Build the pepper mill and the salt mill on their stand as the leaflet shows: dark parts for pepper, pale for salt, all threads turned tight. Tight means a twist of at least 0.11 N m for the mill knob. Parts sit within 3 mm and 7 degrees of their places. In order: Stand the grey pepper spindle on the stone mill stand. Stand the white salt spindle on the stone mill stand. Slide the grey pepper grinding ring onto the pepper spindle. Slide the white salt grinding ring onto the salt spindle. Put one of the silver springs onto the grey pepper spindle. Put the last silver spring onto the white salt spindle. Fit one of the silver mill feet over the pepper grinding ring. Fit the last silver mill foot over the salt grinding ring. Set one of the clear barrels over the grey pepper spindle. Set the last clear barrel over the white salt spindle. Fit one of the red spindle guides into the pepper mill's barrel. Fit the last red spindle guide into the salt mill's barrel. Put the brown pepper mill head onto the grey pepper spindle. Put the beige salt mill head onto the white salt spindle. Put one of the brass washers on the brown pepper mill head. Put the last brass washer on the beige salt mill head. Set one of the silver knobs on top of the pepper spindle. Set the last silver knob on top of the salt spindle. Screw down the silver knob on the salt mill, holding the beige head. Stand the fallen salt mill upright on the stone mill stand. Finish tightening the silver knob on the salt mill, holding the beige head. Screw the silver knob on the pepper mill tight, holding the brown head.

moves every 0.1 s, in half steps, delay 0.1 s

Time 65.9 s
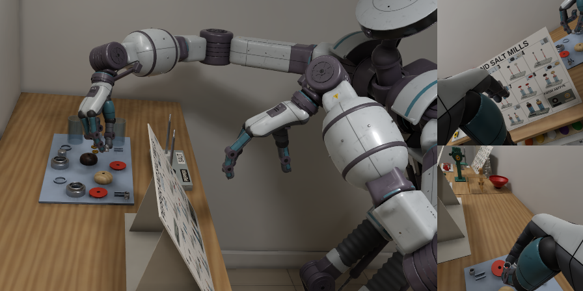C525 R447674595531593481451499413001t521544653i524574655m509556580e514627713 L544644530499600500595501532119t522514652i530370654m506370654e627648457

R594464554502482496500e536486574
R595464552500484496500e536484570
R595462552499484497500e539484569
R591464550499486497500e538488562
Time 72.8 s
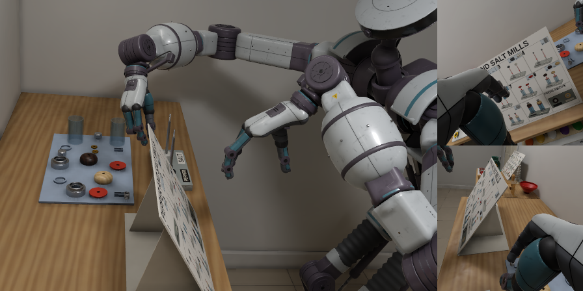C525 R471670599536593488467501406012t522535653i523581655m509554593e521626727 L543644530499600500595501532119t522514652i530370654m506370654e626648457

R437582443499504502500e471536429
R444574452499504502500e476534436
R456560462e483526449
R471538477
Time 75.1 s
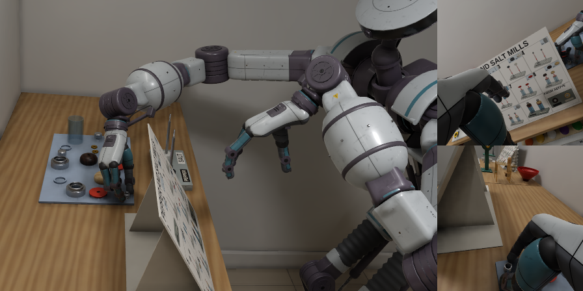C525 R463702579535593487465500406012t522536653i523581655m509554593e514641705 L544644530499600500595501532119t522514652i530370654m506370654e626648457

Rt500504500i501495500
Rt499504500i500495500
Rt499504500
Rt499504500i500495500
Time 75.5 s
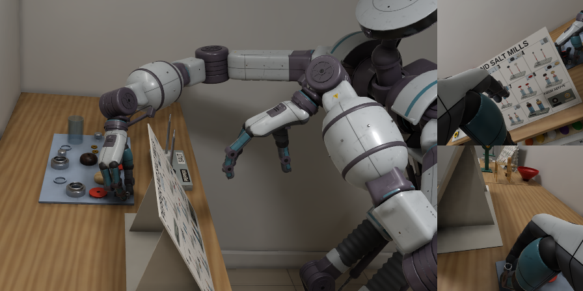C525 R463702579535593487465500406005t522539653i524575655m509554593e514641705 L544644530499600500595501532119t522514652i530370654m506370654e626648457

Rt499502499i500498499
Rt500505498i501495498m500500498
Rt500509497i501492497m500499496
R500500500
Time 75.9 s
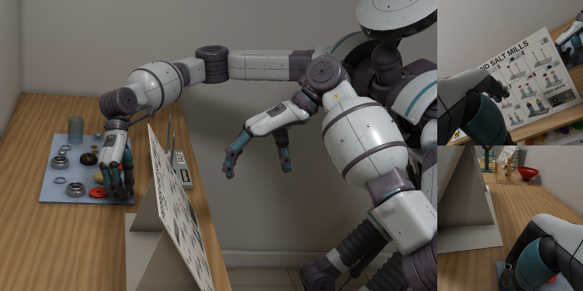C525 R463702579535593487465500406003t522540653i524573655m509554592e514641705 L544644530499600500595501532119t522514652i530370654m506370654e626648457

R500488500t500508498i501493498m500500496
R500472500t500506498i501494498m500500496
R502444505t501503499i501497499m500500496
R504422513i500497499m500500496
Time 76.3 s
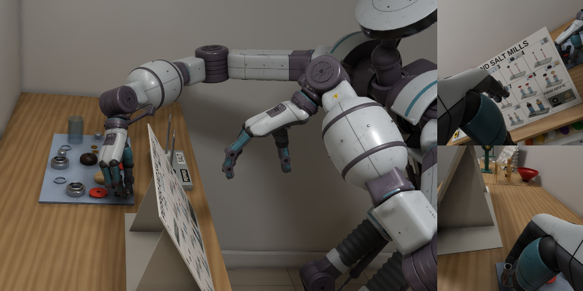C525 R463699579535593487465500406001t521541653i524572655m509554587e513640706 L543644530499600500595501532119t522514652i530370654m506370654e626648457

R507406530m500501497e506452537
R514406547501502498500e511448548
R519412565501510498500
R523424579500518500500t501505499i501496499
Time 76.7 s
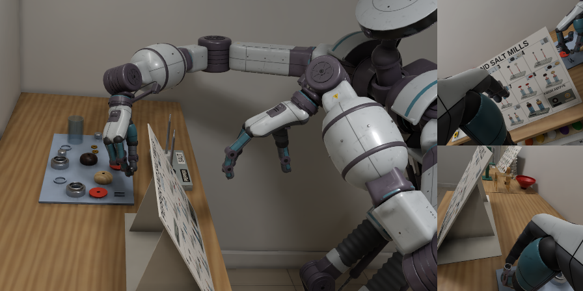C525 R465682584535593486464500407003t522541653i524573655m509555583e515632712 L543644530499600500595501532119t522514652i530370654m506370654e626648457

R526438591500526500500t501506499i501495499m500500499
R527446598500530500500i501494498m500501498
R530458600499534497500t501507499i501492498m500501497e567466608
R531462603499536497500t501508498
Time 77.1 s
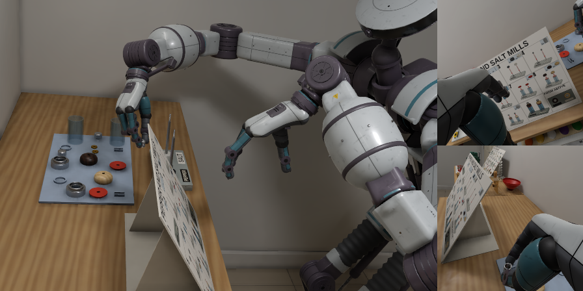C525 R469669602531593481449500414002t522541653i524573655m509555582e524625732 L543644530499600500595501532119t522514652i530370654m506370654e627648457

R531464603501536498500m500500498
R530466605500536500500t502509497i502491497
R530468605500534500500t502509498
R530472605501532498500
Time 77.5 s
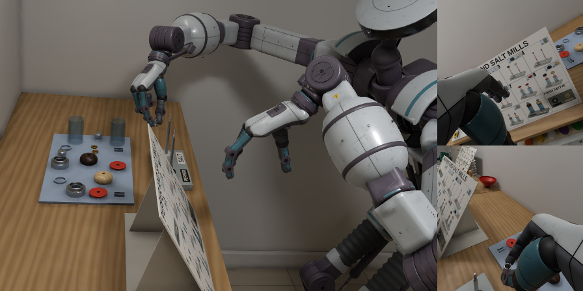C525 R475661622526593473429499429002t522542653i524572655m509556579e540620753 L544644530499600500595501532119t522514652i530370654m506370654e627648457

R530478596501528498500
R525488584501522498500
R518502563500516500500
R512514542501510498500t502506498i500494498
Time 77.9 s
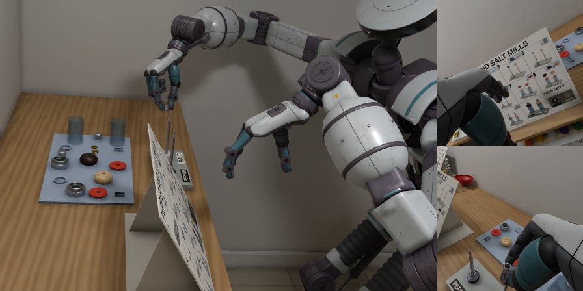C525 R481657641520593468416499445002t522541653i525572655m509556579e558618767 L544644530499600500595501532119t522514652i530370654m506370654e626648457

R505516521t501504499i499497499m500500501
Rm500500502
Rm500499503
Rm500499503
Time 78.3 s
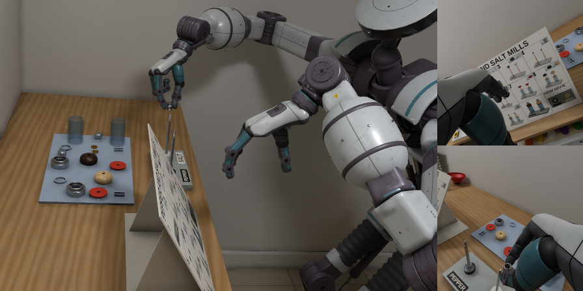C525 R482659647519593468414500449003t522541653i524573655m509556580e563618771 L544644530499600500595501532119t522514652i530370654m506370654e626648457

hold
R501500498
R503500495
R504500491
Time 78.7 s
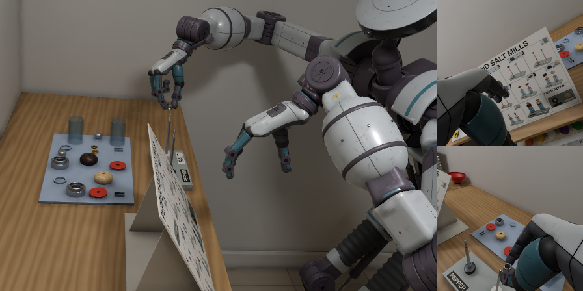C525 R482659647519593468414500449002t522541653i524573655m509555583e563618771 L544644530499600500595501532119t522514652i530370654m506370654e626648457

R505502487
R505502487
R503502490
R503502495
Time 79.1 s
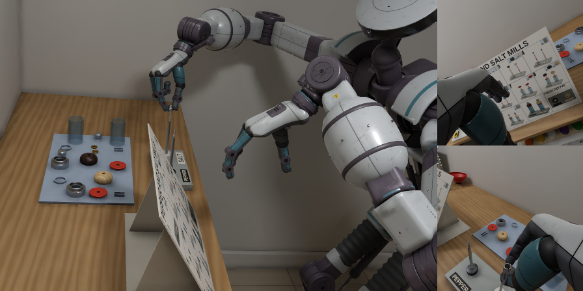C525 R483659644520593468414500449002t522541653i524573655m509555583e562618770 L544644530499600500595501532119t522514652i530370654m506370654e626648457

R501506498
R500510500
R500512500
R500516500
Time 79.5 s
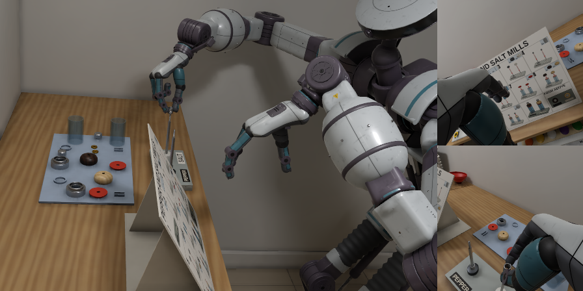C525 R484661644519593468414500449002t522541653i524573655m509555583e561618770 L544644530499600500595501532119t522514652i530370654m506370654e626648457

R500522500e503494504
R500528500e502500501
R500532500e502504501
R500546500e500510500
